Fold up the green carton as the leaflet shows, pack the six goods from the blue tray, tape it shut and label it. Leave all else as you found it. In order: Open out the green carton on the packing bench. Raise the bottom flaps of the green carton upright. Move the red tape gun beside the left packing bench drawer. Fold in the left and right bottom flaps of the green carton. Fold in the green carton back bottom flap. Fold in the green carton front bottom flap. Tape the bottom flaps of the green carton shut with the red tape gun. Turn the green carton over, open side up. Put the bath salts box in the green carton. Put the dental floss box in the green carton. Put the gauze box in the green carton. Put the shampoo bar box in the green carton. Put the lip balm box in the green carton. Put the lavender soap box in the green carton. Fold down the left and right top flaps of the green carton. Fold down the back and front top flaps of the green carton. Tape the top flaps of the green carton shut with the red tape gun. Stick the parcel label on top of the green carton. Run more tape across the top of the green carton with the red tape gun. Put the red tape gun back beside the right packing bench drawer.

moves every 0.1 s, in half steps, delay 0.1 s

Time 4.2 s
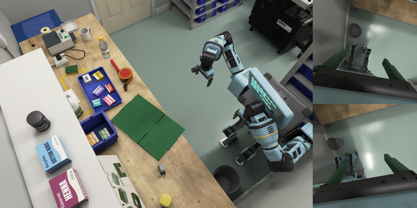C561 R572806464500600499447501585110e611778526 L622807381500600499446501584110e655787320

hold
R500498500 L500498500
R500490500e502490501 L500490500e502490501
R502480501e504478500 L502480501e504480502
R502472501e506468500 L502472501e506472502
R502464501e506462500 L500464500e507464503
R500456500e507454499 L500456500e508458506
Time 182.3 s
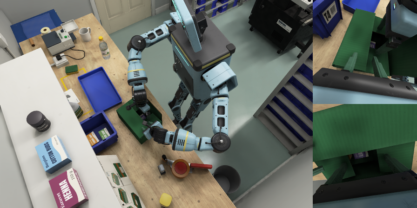C561 R473826414500600500435500576110e468746487 L479820389461571559576488564037e578776343

L497516497506502490488
L493516495
L493516495502500496489
L490516492
L493516495499502497489
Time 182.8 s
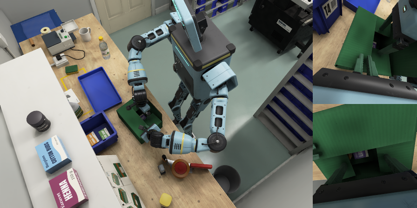C561 R474826414500600500435500576110e468746487 L477821387465570563575480563010e574778344

L490516492
L493516495
hold
hold
hold
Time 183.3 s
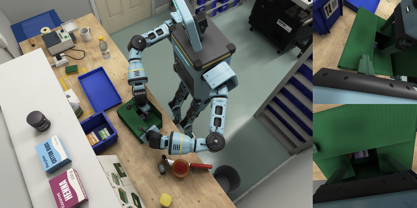C561 R474826414499600500435500576110e468746487 L476822386467570563575479562000e572778344

R504460502501500498488 L495520496
R508416501501502498467 L495524496
R513396501497502497500e502440522 L497526497
R518400499492500492460e499444528 L497530497
R527406498484500487467e489454537 L497530497497498497500
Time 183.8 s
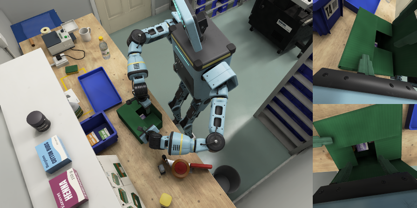C561 R476809414501600498436502576071e468738490 L476822386466569564576480562000e571779344

R541418500479500483460
R565450510476500479470
R585482520476500479465
R587512521477500477500e473506545
R571530512479500478500e477518534
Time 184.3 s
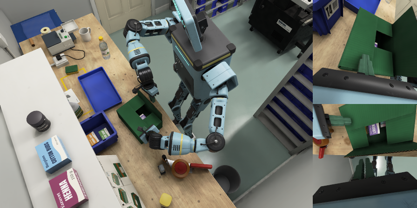C561 R494794418518596477438529573000e463730502 L476822386466569564575479563000e572779344

R531548493483500484500e479536513
R490556472489500489500e484550496
R458540456494500493500e492550484
R442512448e503534477
R439518449e506534470
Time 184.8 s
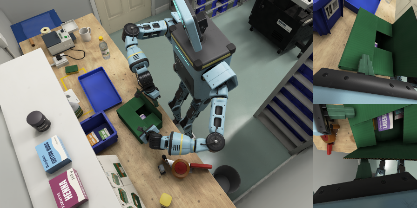C561 R495804412528590466442544569000e459740505 L476822386466569564575479563000e572779344

R443536450e508542466
R449556457500500500500e507548468
R461570464e508550471
R475578477e507548477
R488570488 L499530497497500497515
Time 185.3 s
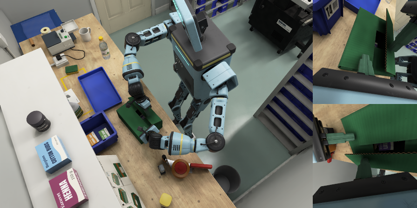C561 R483816402528590466442544569000e460751497 L476822386466569564575479563000e572779344

R496546494 L504526502
L507524505495498496529
R501510498 L509524504
L508524501497498497518
L513522505498500495500
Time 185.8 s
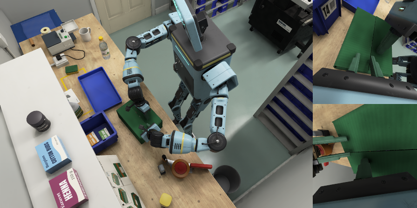C561 R482823401528590466442544569000e461757495 L478821388466569564575480563035e573778344

L511522505498498495518
L515520506
L512520503498500495500e505494498
L512522503491500501500
L511526505485500509500
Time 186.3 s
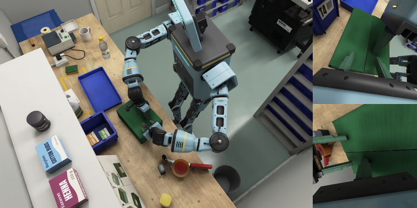C561 R482823401528590466442544569000e461757495 L480820390464569562576483563060e576777343

L512528503484500513500
R500502500499500502514 L510528502485500511500
R496478500496498509510 L508524501490500502500
R488454502489496521532 L508522501497500497500
R478464506480494537500
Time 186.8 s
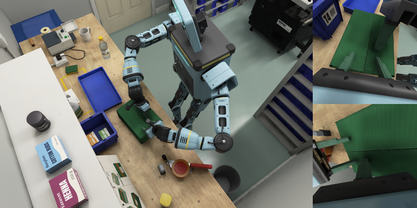C561 R481819401524590464439543567000e461755496 L481821390454571553576501565060e581776343

R473492508476494548540e499430523
R473502508476494548538e507432514
R475500507477494545500e517436505
R475500507479494541532e516452502
R478502506479492541500
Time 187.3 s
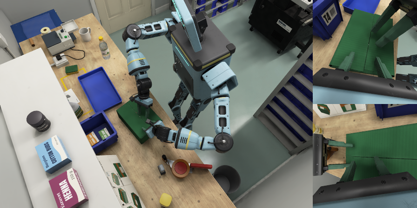C561 R474816403489583445421526555062e462737501 L481822391454570554576501565060e582776343

R480502507479492541531
R476496505475494544500e474544520
R474494504473492549500
R481496503478494536500
R492496499489498517500
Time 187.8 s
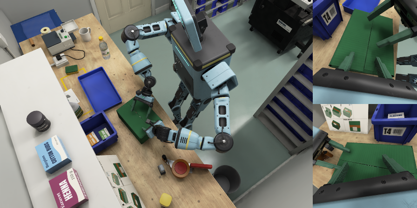C561 R468815406465559428411502545100e458741504 L481822391454570554576500565060e582776343

hold
hold
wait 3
R499504497
hold
hold
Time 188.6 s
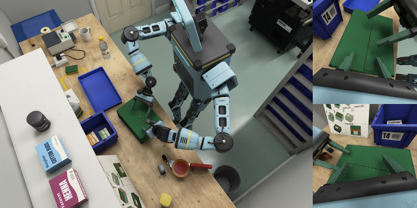C561 R468815406462556426411500545100e457744505 L481822391454570554576500565060e582776343

R501504498
R500524500
R498546499
R498548499e498536488
R501536498
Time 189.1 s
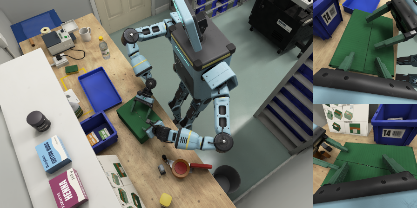C561 R468820406463556426411500545100e457749505 L481822391454570554576500565060e582776343

R502530501
hold
hold
Le496494498
Le494480498
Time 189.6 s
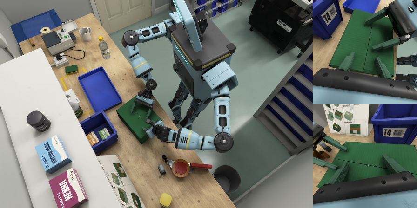C561 R468822405462553424411500545100e457751504 L481822391453570554576501565060e582776343

Le491472496
Le491470496
Le489470495
L503522499e488468497
Le487470499
